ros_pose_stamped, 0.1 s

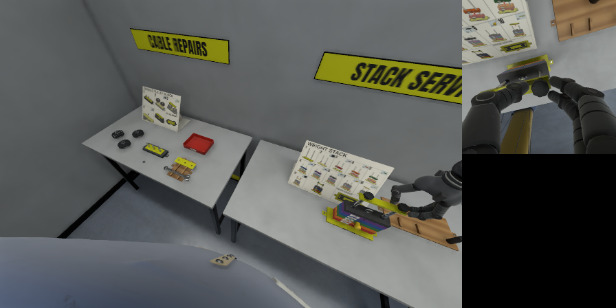R 649 -486 288, -1 1 -100, -32 -95 -1, 37, tips 0 -31 177, 15 29 178, -15 29 178. Base. Camera 126 24 888, 59 29 -75, 43 -90 -1
pose: {position: {x: 0.6494, y: -0.4865, z: 0.2885}, orientation: {x: -0.987, y: 0.163, z: 0.005, w: 0.004}}
gripper: {position: 0.0367}
thumb: {thumb_x: 0.0000, thumb_y: -0.0306, thumb_z: 0.1770}
index: {index_x: 0.0152, index_y: 0.0286, index_z: 0.1785}
middle: {middle_x: -0.0152, middle_y: 0.0287, middle_z: 0.1782}
base: {forward: 0.0000, left: 0.0000, turn_left: 0.000}

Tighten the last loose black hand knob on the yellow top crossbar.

pose: {position: {x: 0.6489, y: -0.4863, z: 0.2878}, orientation: {x: -0.999, y: -0.037, z: 0.003, w: 0.006}}
thumb: {thumb_x: 0.0000, thumb_y: -0.0306, thumb_z: 0.1772}
index: {index_x: 0.0152, index_y: 0.0287, index_z: 0.1784}
